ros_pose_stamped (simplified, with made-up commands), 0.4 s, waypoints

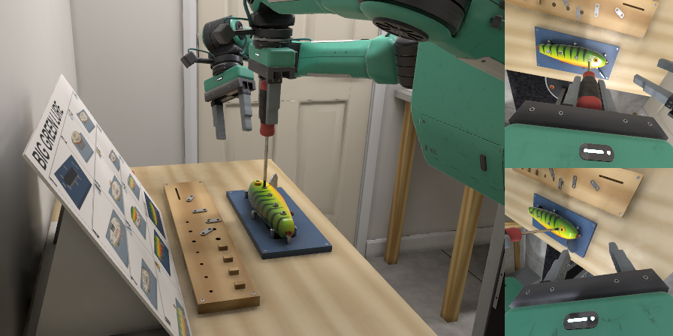R 513 -240 112, 0 49 -87, 50 -75 -43, 70. L 484 -98 177, 0 0 -100, 4 -100 0, 29. Base. Camera 747 725 387, -26 -90 -34, -96 27 3
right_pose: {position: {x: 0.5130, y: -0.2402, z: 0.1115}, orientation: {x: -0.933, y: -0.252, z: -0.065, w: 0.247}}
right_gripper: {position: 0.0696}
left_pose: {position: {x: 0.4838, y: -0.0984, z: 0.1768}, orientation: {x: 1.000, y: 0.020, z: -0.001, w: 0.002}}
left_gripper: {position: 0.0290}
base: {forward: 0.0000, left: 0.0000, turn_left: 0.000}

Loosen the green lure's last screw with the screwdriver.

right_pose: {position: {x: 0.5130, y: -0.2403, z: 0.1113}, orientation: {x: -0.933, y: -0.252, z: -0.065, w: 0.247}}
left_pose: {position: {x: 0.4842, y: -0.0985, z: 0.1747}, orientation: {x: 0.883, y: 0.469, z: -0.003, w: -0.001}}
left_gripper: {position: 0.0187}
base: {forward: 0.0000, left: 0.0005, turn_left: 0.000}
